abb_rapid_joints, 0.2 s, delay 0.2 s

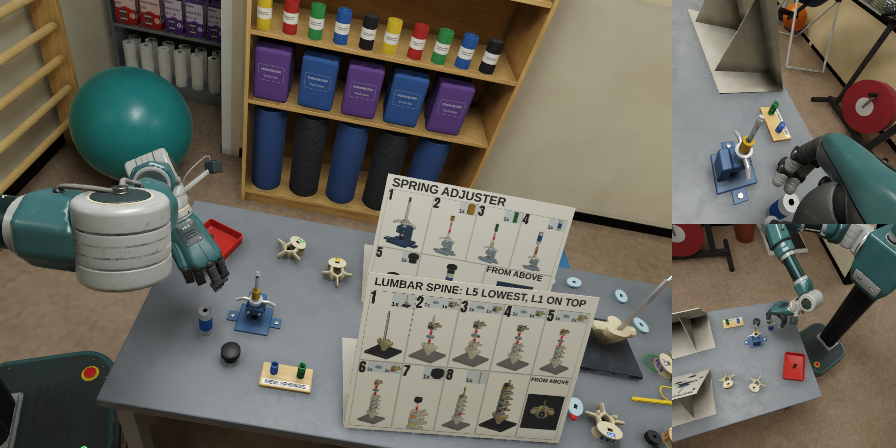R joints 103 30 -120 122 -115 95 -17, 466 -103 131, 14 9 -99, 42 -91 -2, 28, tips 15 25 124, 23 68 126, 6 68 125, -10 40 66, -22 39 60. Torso joints 666. Base. Camera 427 -709 846, 31 67 -67, 95 -27 16
MoveAbsJ [102.6,29.6,-119.8,122.0,-114.6,94.9,-17.3], vmax, fine, tool0;
g_MoveTo 28.0;
Set_thumb [14.9,25.3,124.4];
Set_index [23.3,68.2,125.5];
Set_middle [6.5,68.4,124.9];
Set_ring [-10.0,39.8,66.0];
Set_little [-21.6,39.2,59.7];
Set_torso [665.5];
Set_base [0.0,0.0,0.0];

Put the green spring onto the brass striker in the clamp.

MoveAbsJ [104.5,38.3,-124.1,113.0,-115.4,89.4,-31.9], vmax, fine, tool0;
Set_thumb [14.9,25.4,124.4];
Set_index [23.3,68.3,125.5];
Set_middle [6.5,68.5,124.9];
Set_ring [-10.0,39.9,66.2];
Set_little [-20.8,39.0,59.3];
Set_base [0.0,0.1,0.0];
